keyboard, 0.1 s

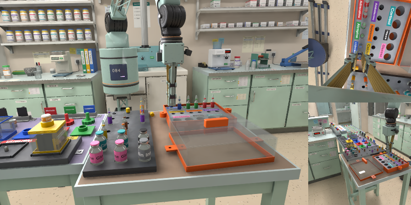R 69 234 815, -1 100 1, 8 1 -100, 15. Base. Camera 306, -1 29 96, 100 3 0

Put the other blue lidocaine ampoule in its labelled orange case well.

> f4 x4
